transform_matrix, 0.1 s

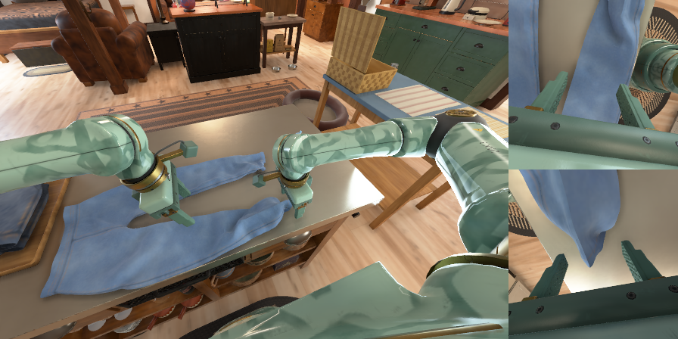R 358 -227 942, 1 -13 -99, 100 -1 1, 77. L 386 46 1033, -1 -24 -97, -100 1 0, 70. Base. Head -20 49. Camera 129 -28 1408, 62 -23 -75, -34 -94 0
right matrix: 0.010 1.000 0.007 0.358 0.992 -0.009 -0.130 -0.227 -0.130 0.009 -0.992 0.942; gripper: 0.077
left matrix: -0.010 -1.000 -0.006 0.386 -0.970 0.012 -0.241 0.046 0.241 0.004 -0.970 1.033; gripper: 0.070
base: 0.000 0.000 0.000
head: -0.352 0.851

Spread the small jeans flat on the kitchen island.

right matrix: 0.010 1.000 0.005 0.358 0.996 -0.010 -0.083 -0.230 -0.083 0.006 -0.997 0.959
left matrix: -0.010 -1.000 -0.006 0.397 -0.977 0.011 -0.214 0.081 0.214 0.004 -0.977 1.036; gripper: 0.075
head: -0.353 0.848
